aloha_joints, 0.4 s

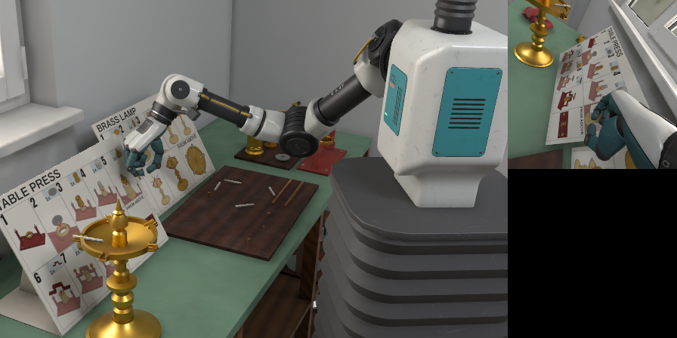R joints 26 31 87 49 -82 -32, 532 -375 187, -2 -2 -100, 84 53 -3, 0, tips 18 36 106, 19 59 108, 7 43 74, -9 41 66, -22 39 60. Torso joints 443. Base. Camera 448 995 834, -12 -90 -41, -99 11 5
[0.448, 0.543, 1.510, 0.857, -1.439, -0.557, 0.00, 0.018, 0.036, 0.106, 0.019, 0.059, 0.108, 0.007, 0.043, 0.074, -0.009, 0.041, 0.066, -0.022, 0.039, 0.060, 0.443, 0.000, 0.000, 0.000]

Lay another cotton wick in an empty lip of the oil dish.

[0.053, 0.874, 1.742, 1.004, -1.125, -0.215, 0.00, 0.018, 0.036, 0.106, 0.018, 0.058, 0.108, 0.007, 0.043, 0.074, -0.009, 0.041, 0.066, -0.021, 0.039, 0.060, 0.443, 0.000, 0.000, 0.000]
